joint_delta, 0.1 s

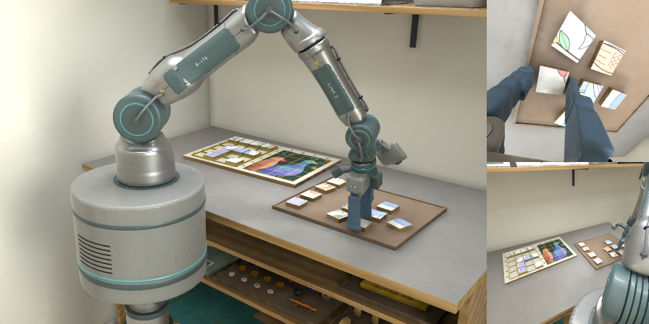R joints 60 45 102 22 28 12, 359 -481 34, 20 -1 -98, 98 -2 20, 56. Torso joints 211. Base. Camera -933 -968 652, 78 53 -33, 56 -83 0

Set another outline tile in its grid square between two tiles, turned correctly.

R501504501502495499500 B500500500
